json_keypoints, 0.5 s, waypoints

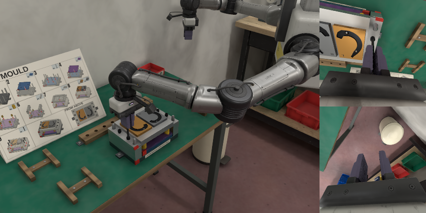R 523 -212 187, 0 1 -100, 27 -96 -1, 28. L 602 535 154, -1 0 -100, 53 85 -1, 6. Base. Camera 312 1279 754, 19 -80 -56, -97 -24 1
{"right": {"points": [522.6, -213.2, 306.7, 516.1, -189.5, 186.9, 529.3, -235.4, 186.6]}, "left": {"points": [602.7, 535.4, 274.3, 608.7, 545.8, 154.2, 595.2, 524.0, 154.4]}, "base": [0.0, 0.0, 0.000]}

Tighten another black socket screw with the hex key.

{"right": {"points": [522.5, -213.3, 306.7, 516.0, -189.5, 186.8, 529.1, -235.5, 186.5]}, "left": {"points": [602.7, 535.2, 273.9, 609.0, 541.8, 153.8, 594.6, 528.0, 154.0]}, "base": [-0.1, 0.0, 0.000]}
